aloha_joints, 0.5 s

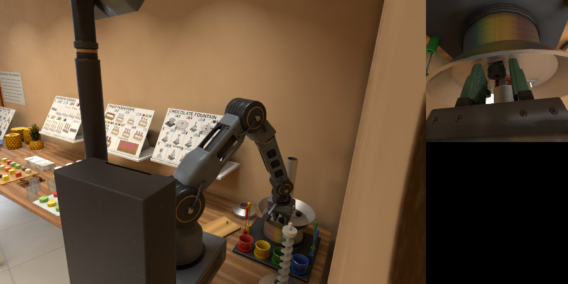R joints 30 38 111 26 15 -46, 486 -219 138, 31 -5 -95, 15 99 0, 35. Torso joints 580. Base. Camera -481 -359 727, 86 42 -28, 44 -90 4
[0.519, 0.664, 1.945, 0.461, 0.257, -0.795, 0.37, 0.580, 0.000, 0.000, 0.000]

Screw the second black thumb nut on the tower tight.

[0.519, 0.663, 1.945, 0.458, 0.259, -0.792, 0.00, 0.580, 0.000, 0.000, 0.000]
